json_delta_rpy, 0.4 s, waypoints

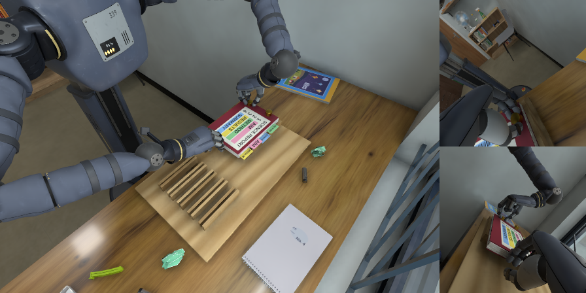R 444 -29 46, 20 46 -87, 34 80 50, 8, tips 15 35 124, 21 58 125, 4 59 125, -12 59 122, -28 61 109. L 472 190 69, 0 -1 -100, 98 -20 0, 13, tips 17 -32 124, 24 -61 125, 5 -59 124, -10 -43 56, -22 -42 51. Camera 714 -414 630, -33 53 -78, 87 50 -3

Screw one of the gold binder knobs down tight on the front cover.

{"right": {"position": {"x": -0.1, "y": 0.8, "z": -0.1}, "rotation": {"roll": -0.1, "pitch": 0.0, "yaw": 0.0}, "grip": 0.08, "thumb": {"thumb_x": 0.2, "thumb_y": 0.4, "thumb_z": -0.4}, "index": {"index_x": 0.0, "index_y": 0.2, "index_z": 0.1}, "middle": {"middle_x": 0.0, "middle_y": 0.3, "middle_z": 0.1}, "little": {"little_x": 0.1, "little_y": 0.0, "little_z": 0.0}}, "left": {"position": {"x": 0.0, "y": 1.6, "z": 0.2}, "rotation": {"roll": 0.4, "pitch": 0.0, "yaw": 30.4}, "grip": 0.22, "thumb": {"thumb_x": -1.0, "thumb_y": 4.2, "thumb_z": 0.1}, "index": {"index_x": -0.1, "index_y": -3.2, "index_z": 0.1}, "middle": {"middle_x": -0.1, "middle_y": -4.0, "middle_z": 0.1}, "ring": {"ring_x": -0.1, "ring_y": -0.2, "ring_z": -0.1}, "little": {"little_x": 0.6, "little_y": 0.7, "little_z": 0.2}}}
